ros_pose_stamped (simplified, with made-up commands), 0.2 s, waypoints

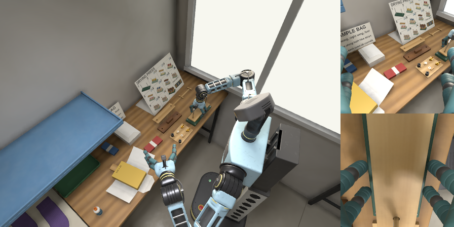R 383 -336 45, 1 0 -100, -98 20 -1, 67, tips 19 -41 131, 19 42 131, -19 41 131, -19 -42 131. L 394 238 403, 58 -75 -32, -79 -61 -1, 112, tips 19 66 131, 19 -66 131, -19 -66 131, -19 66 131. Base. Camera 168 610 1231, 26 -56 -78, -91 -41 -1
right_pose: {position: {x: 0.3829, y: -0.3364, z: 0.0454}, orientation: {x: -0.633, y: 0.774, z: -0.004, w: 0.004}}
right_gripper: {position: 0.0674}
right_thumb: {thumb_x: 0.0189, thumb_y: -0.0412, thumb_z: 0.1310}
right_index: {index_x: 0.0186, index_y: 0.0424, index_z: 0.1311}
right_middle: {middle_x: -0.0186, middle_y: 0.0410, middle_z: 0.1312}
right_ring: {ring_x: -0.0186, ring_y: -0.0420, ring_z: 0.1310}
left_pose: {position: {x: 0.3940, y: 0.2376, z: 0.4034}, orientation: {x: 0.728, y: -0.364, z: 0.523, w: 0.253}}
left_gripper: {position: 0.1117}
left_thumb: {thumb_x: 0.0186, thumb_y: 0.0661, thumb_z: 0.1310}
left_index: {index_x: 0.0186, index_y: -0.0661, index_z: 0.1310}
left_middle: {middle_x: -0.0186, middle_y: -0.0661, middle_z: 0.1310}
left_ring: {ring_x: -0.0186, ring_y: 0.0661, ring_z: 0.1310}
base: {forward: 0.0000, left: 0.0000, turn_left: 0.000}

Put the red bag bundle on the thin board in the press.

right_pose: {position: {x: 0.3829, y: -0.3363, z: 0.0457}, orientation: {x: -0.633, y: 0.774, z: -0.004, w: 0.004}}
right_gripper: {position: 0.0704}
right_thumb: {thumb_x: 0.0189, thumb_y: -0.0441, thumb_z: 0.1309}
right_index: {index_x: 0.0186, index_y: 0.0437, index_z: 0.1310}
right_middle: {middle_x: -0.0186, middle_y: 0.0428, middle_z: 0.1312}
right_ring: {ring_x: -0.0186, ring_y: -0.0436, ring_z: 0.1309}
left_pose: {position: {x: 0.3938, y: 0.2376, z: 0.4035}, orientation: {x: 0.728, y: -0.364, z: 0.523, w: 0.253}}
base: {forward: 0.0000, left: 0.0001, turn_left: 0.000}
